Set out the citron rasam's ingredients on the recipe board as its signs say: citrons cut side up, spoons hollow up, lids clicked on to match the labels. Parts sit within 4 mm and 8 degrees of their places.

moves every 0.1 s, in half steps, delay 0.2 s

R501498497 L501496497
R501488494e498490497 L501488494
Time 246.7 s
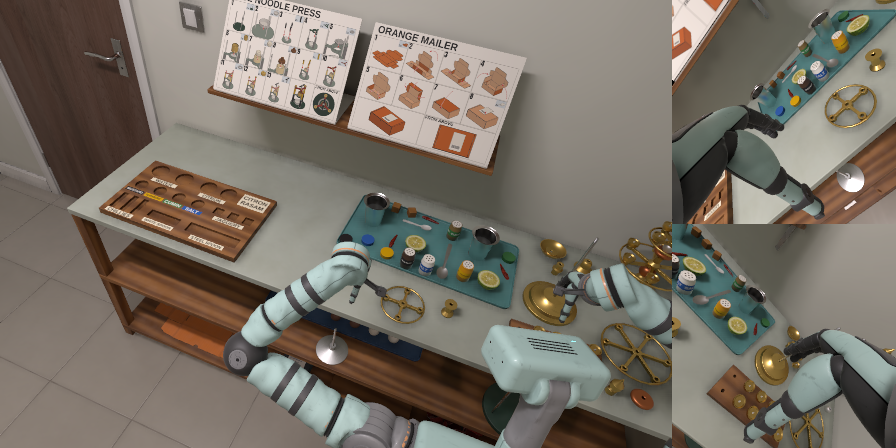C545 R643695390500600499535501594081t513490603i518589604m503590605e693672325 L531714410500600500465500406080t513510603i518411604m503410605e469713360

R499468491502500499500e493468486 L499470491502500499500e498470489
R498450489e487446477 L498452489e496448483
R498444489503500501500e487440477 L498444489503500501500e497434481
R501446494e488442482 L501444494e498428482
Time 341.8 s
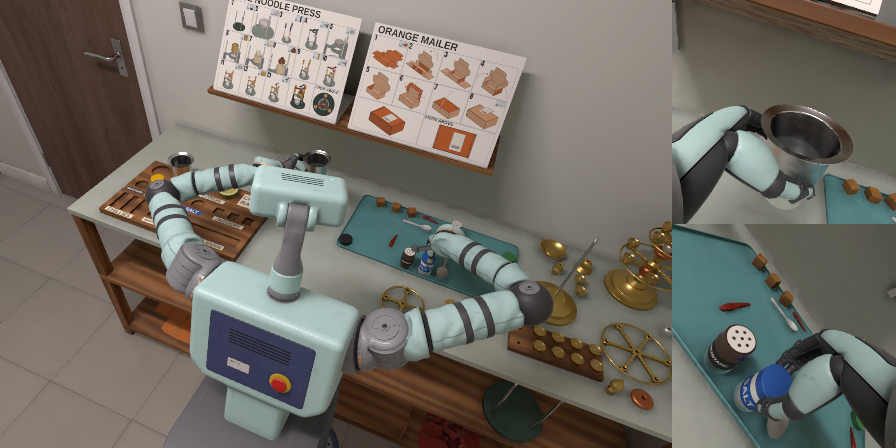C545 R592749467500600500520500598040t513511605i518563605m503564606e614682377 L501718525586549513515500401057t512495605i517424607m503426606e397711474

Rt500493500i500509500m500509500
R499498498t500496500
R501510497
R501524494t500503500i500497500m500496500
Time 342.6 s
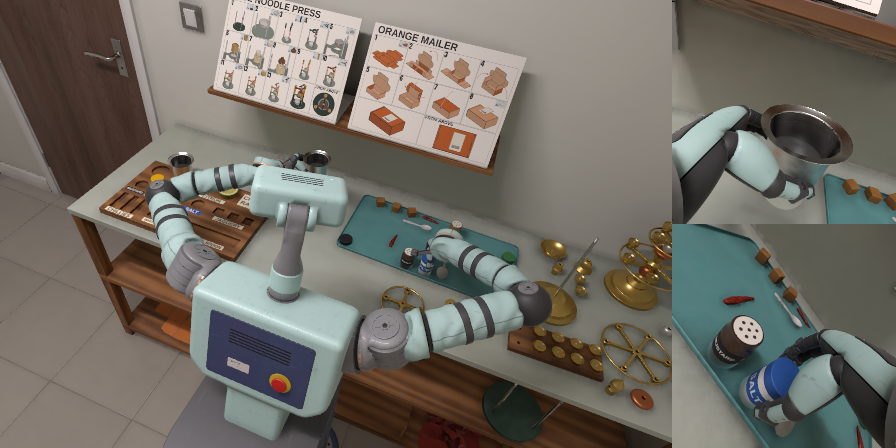C545 R592755466500600500520500598048t513508605i518569605m503569606e614684379 L501718525586549513515500401057t512495605i517424607m503426606e397711474

Ri500495500m500494500
Rt500504500i500495500m500494500
Rt500504500i500495500m500494500
Rt500504500i500495500m500494500
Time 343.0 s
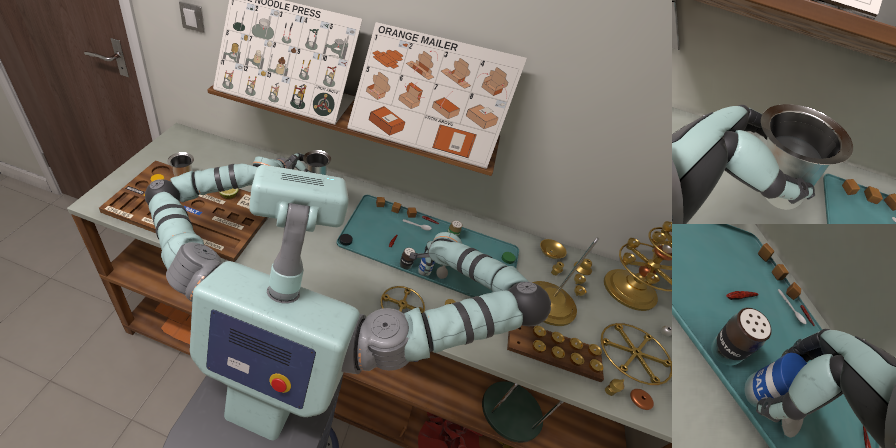C545 R592757466500600500520500598038t512512605i518563605m503563606e614684379 L501718525586549513515500401057t512495605i517424607m503426606e397711474

Rt500502499i500498499m500498499
Rt501509498i499496499m500497498
Rt501516497i499492498m500496498
Rt501518497i499491498m500495498
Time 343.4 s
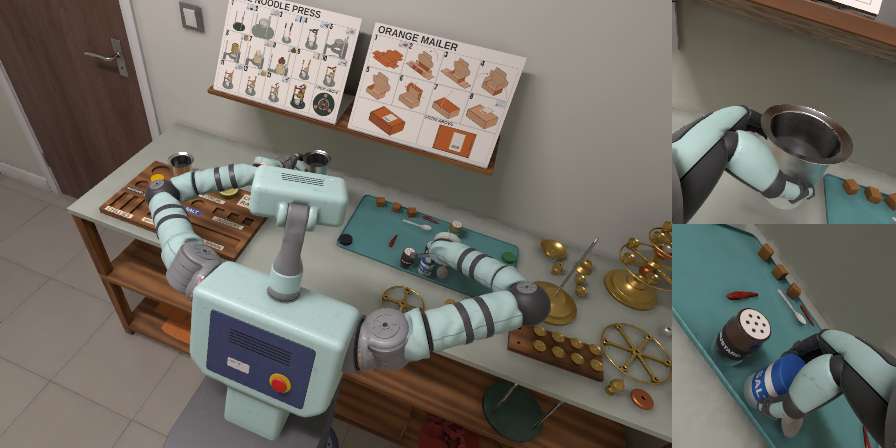C545 R592757466500600500520500598034t513513604i518560605m503559606e614684379 L501718525586549513515500401057t512495605i517424607m503426606e397711474

Ri500489498m500493498
Rt501517497
R499492498m501493498
R499472496
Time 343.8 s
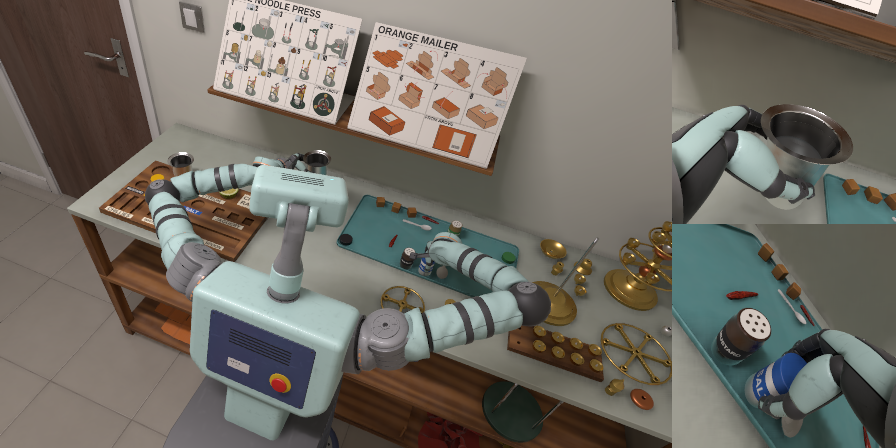C545 R592757466500600500520500598032t513515604i518560605m503559605e614684379 L501718525586549513515500401057t512495605i517424607m503426606e397711474

R496448491
R486430468e495470470
R473422448e497474452
R448426457e495480474
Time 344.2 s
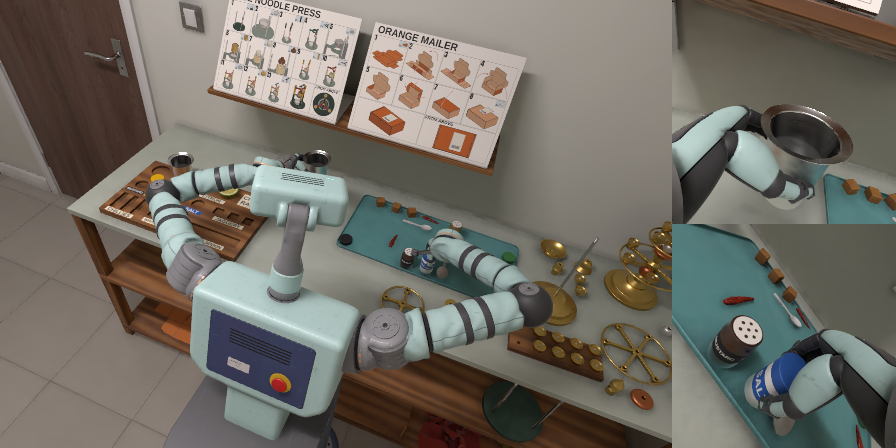C545 R592749465500600500520500598032t513515604i518560605m504559605e614680374 L501718525586549513515500401057t512495605i517424607m503426606e397711474

R426440482e489476517
R412462515
R406482543
R406492554
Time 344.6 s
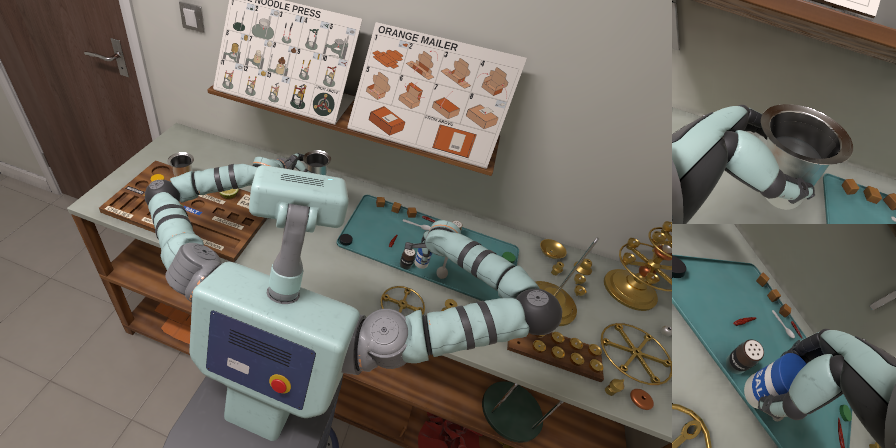C545 R579735458500600500520499598032t513515604i518560605m504559605e612675375 L501718525586549513515500401057t512495605i517424607m503426606e397711474

R408496556
R408496556
R408496556e439486600
R409496558e433488592
